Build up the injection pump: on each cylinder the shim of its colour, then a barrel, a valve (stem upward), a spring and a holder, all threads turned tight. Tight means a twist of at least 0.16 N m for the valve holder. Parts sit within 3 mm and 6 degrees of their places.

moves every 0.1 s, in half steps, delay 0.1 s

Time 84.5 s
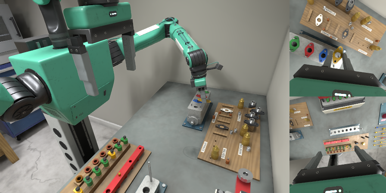C530 R480531324499600500451499413110e399490282 L560611424522597489472496404033e532535518

L462516507505510492500
L482522504503504497500
L494518500
L498510501
hold
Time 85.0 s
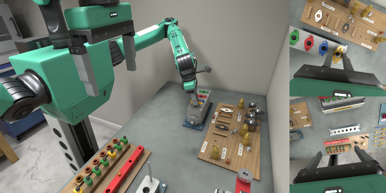C530 R480531324499600500451499413110e399491282 L553614425527596491467501406033e531535520

hold
hold
hold
L497500499
L497500499498500501500
hold
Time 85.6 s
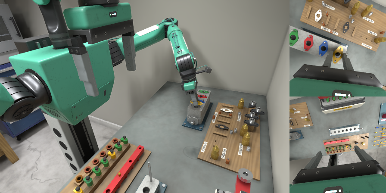C530 R480531324499600500451499413110e399491282 L553615425527596491467500406033e532535519

L498498501496498501500
L496500501496498501500
L496500501496498501500
L498500501496498501500
L498500501497498503500
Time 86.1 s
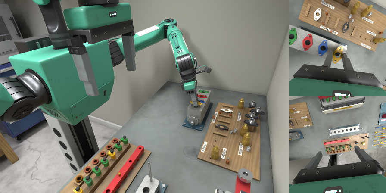C530 R480531324499600500451499413110e399491282 L553615425526596488468497405033e531536521

L498500501
L498502501
L497506499
L497508499502498499500
L498508501504498499500
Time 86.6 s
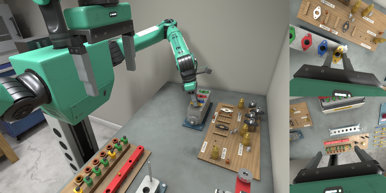C530 R480531324499600500451499413110e399491282 L553617425525596487469496405033e531537521

L498508501504498499500
L498510501504500499500
L496510501504500499500
L496508501
L498502501502498499500
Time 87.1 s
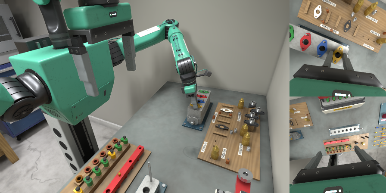C530 R480531324499600500451499413110e399491282 L553620425526596491470499405033e532537519

hold
hold
hold
L497498499499500498512
hold
hold
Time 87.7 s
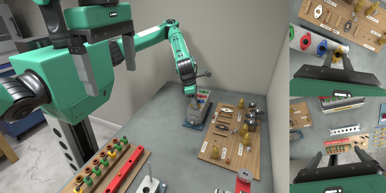C530 R480531324499600500451499413110e399491282 L553620425527596491471500404038e533537518

hold
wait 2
L498488501
L499476503
L508458504
L523448504501498502500
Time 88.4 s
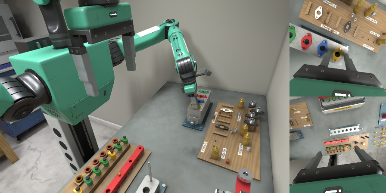C530 R480531324499600500451499413110e399491282 L553618425527596491470500404045e532537519

L551454507502496506500
L577474513503496508488
L593494515503494509500
L598510518503494509500
L600516517503494509500
